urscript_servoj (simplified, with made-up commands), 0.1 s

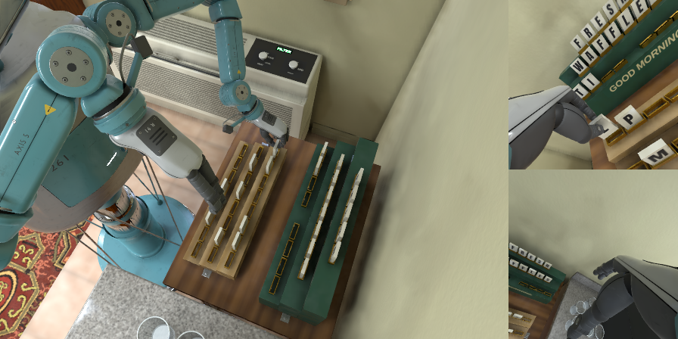R joints 116 -3 -60 70 65 -113 64, 466 38 636, 0 0 -100, 100 0 0, 96, tips 15 -12 123, 21 106 124, 4 106 125. L joints 36 81 -80 118 0 -50 102, 377 418 127, 12 4 -99, -94 -32 -12, 0, tips 15 -38 124, 16 -56 125, 7 -44 69. Torso joints 421. Base. Camera 699 -92 1148, -28 35 -89, 80 60 -2
right: servoj([2.0251, -0.0473, -1.0469, 1.2284, 1.1292, -1.9662, 1.1203])
right: rq_move(0)
right: set_thumb([0.015, -0.012, 0.123])
right: set_index([0.021, 0.106, 0.124])
right: set_middle([0.004, 0.106, 0.125])
left: servoj([0.6343, 1.4120, -1.3967, 2.0555, 0.0072, -0.8707, 1.7762])
left: rq_move(255)
left: set_thumb([0.015, -0.038, 0.124])
left: set_index([0.016, -0.056, 0.125])
left: set_middle([0.007, -0.044, 0.069])
set_torso([0.421])
set_base([0.000, 0.000, 0.0000])

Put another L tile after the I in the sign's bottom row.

left: servoj([0.7062, 1.4725, -1.3390, 2.1436, 0.1695, -0.9106, 1.6511])
left: set_thumb([0.016, -0.047, 0.121])
left: set_index([0.017, -0.047, 0.122])
left: set_middle([0.007, -0.044, 0.067])
